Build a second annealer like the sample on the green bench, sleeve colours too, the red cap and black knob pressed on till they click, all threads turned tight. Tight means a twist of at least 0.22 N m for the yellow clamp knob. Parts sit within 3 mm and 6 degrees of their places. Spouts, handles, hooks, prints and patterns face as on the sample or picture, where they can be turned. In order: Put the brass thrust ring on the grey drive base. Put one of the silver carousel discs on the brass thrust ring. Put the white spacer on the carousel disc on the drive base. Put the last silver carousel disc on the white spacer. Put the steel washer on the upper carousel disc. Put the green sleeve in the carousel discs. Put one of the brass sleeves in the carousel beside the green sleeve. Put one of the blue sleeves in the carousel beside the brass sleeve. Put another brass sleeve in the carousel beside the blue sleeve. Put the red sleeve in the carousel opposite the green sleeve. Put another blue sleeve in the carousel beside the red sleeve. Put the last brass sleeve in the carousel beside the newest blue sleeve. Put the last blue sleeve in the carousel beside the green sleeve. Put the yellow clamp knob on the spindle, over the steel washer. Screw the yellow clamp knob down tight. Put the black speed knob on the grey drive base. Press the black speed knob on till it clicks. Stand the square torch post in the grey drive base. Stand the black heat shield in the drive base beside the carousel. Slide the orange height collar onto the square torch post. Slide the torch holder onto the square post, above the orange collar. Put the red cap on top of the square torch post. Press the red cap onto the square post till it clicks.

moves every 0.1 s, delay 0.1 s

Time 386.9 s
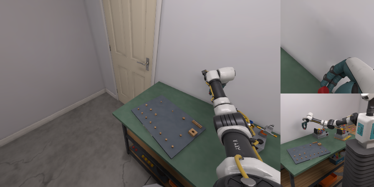C538 R628618405500600500560500580012t515533624i523561625m506559625r490543556l478542551e584585311 E478538

R500497496
hold
hold
hold
Rt502512496 B500500499
B500500491
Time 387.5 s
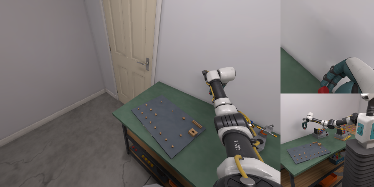C538 R628618404500600500560500580012t515533624i523561625m506559625r490543556l478542551e584586310 E478538

B500501476
Rt501510498 B500501459
Rt501508498i499495499m500495498 B500502444
B500502434
Rm500496498 B499502429
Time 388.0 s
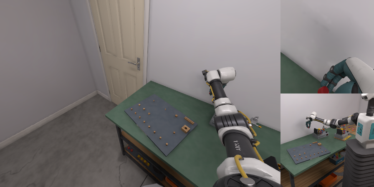C538 R628618404500600500560500580013t515532624i523561625m506559625r490543556l478542551e585586310 E478538

Rt500509498 B499502427
B499502432
B500502442
B500502455
B500501472
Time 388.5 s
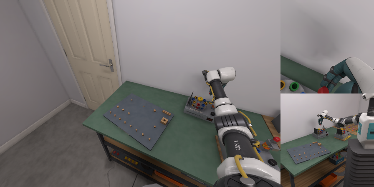C538 R628618404500600500560500580013t515532625i523561625m506559625r490543556l478542551e584586311 E478538

hold
hold
hold
hold
hold
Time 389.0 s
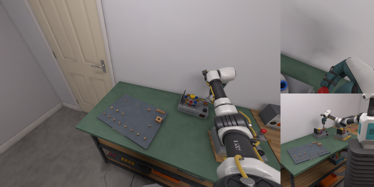C538 R628618404500600500559500580013t515532625i523561625m506559625r490543556l478542551e584586310 E478538

hold
R499502497
R499506497
R499508497500501500500
R499507498
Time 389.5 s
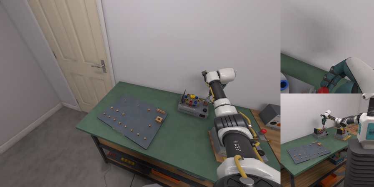C538 R628620404500600500560500580013t515532625i523561625m506559625r490543556l478542551e584586310 E478538

R499505498
R498504498
hold
R499500498
hold
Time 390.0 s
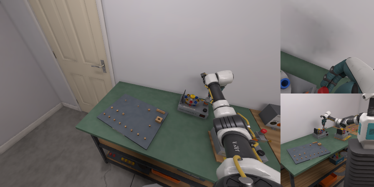C538 R628623404500600500560500580013t515532625i523561625m506559625r490543556l478542551e584587310 E478538

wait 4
R499497498
hold
R499497497
hold
hold
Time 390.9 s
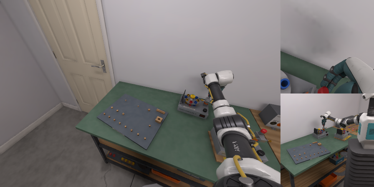C538 R628623404500600500560500580013t515532625i523561625m506559625r490543556l478542551e584587310 E478538

Rt500509497m500497499
R499499498
R499500498
R499501499
hold
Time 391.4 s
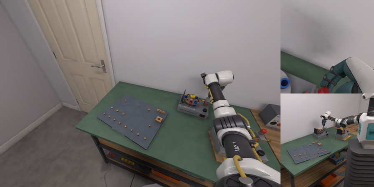C538 R628623404500600500560500580013t515532624i523561625m506559626r490543556l478542551e584587310 E478538

hold
hold
R499498497501499500500t500507498i500497499m500497499
Rt500502500i500499500m500499500
R499498497500499500500t500499500i500501500m500501500
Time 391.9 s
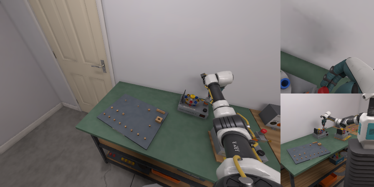C538 R628623404500600500560500580013t515532624i524561625m506559626r490543556l478542551e584587310 E478538

R499497498t500497500i500503500m500503500
R498492498t500495500i500505500m500505500
R498486498500501500500t500484500i500517500m500520499r500498504l501498503
R495482493500501499500t500474500i500526500m500528499r500499504l500499503
R491482488498501497500t500476500i500524500m500525500r500498507l500499504
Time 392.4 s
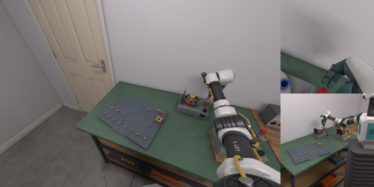C538 R628621404500600500560500580038t515521625i524573626m506573626r490542558l478541553e584587310 E478538

R485488482497500495500m500514500r500500504
R483494480496500495500r500500503
R484499480496500496500r500500502l501498503
R487499484497500497500r500500502l501498503
R492499490498500498500r500500502l501499503
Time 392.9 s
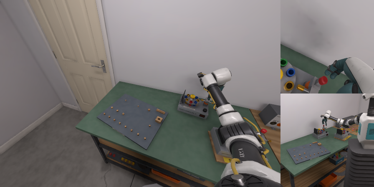C538 R622618397507600495560500580077t515501625i524592626m507593625r490541564l478539557e590590303 E478538

R496499495r500500502
Rr500499501
Rr500499501
hold
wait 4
R499502499
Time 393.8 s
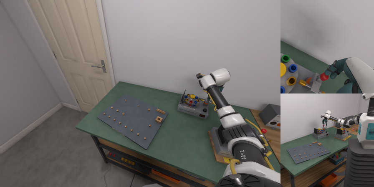C538 R621618395508599494560500580077t515501625i524592626m507593625r490540566l479539559e591591301 E478538

R499505500
R499507499
R500506498
R499507497
R499509497
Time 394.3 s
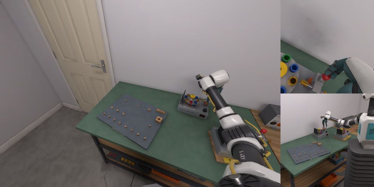C538 R621620396509599494560499580077t515501625i524593626m506593625r490540566l479539559e591592301 E478538

R499512498
R499515498
R499516498
R498518497m500498501
hold
